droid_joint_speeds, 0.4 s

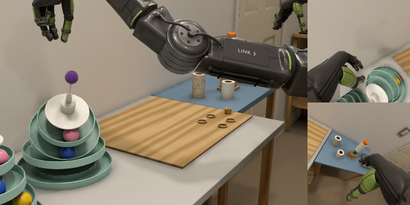R joints 95 63 -57 106 -102 97 -142, 478 -317 294, 0 0 -100, 100 0 0, 96, tips 15 -12 123, 21 106 124, 4 106 125, -13 107 122, -28 104 102. L joints 112 62 -63 49 67 -91 -1, 514 600 357, 5 -3 -100, -95 -30 -4, 20, tips 15 -29 125, 24 -64 126, 6 -65 126, -10 -40 66, -22 -39 59. Torso joints 318. Base. Camera -483 1141 543, 73 -62 -30, -65 -76 1

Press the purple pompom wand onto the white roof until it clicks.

[0.00, 0.00, 0.00, -0.01, 0.00, 0.00, 0.00, 0.00, 0.000, 0.000, 0.000, 0.000, 0.000, 0.000, 0.000, 0.000, 0.000, 0.000, 0.000, 0.000, 0.000, 0.000, 0.000, -0.33, 0.76, 0.27, 0.78, 0.49, 0.26, 0.20, 0.57, 0.000, 0.000, 0.000, 0.000, 0.000, 0.000, 0.000, 0.000, 0.000, 0.000, 0.000, 0.000, 0.000, 0.000, 0.000, 0.000, 0.000, 0.000, 0.000]
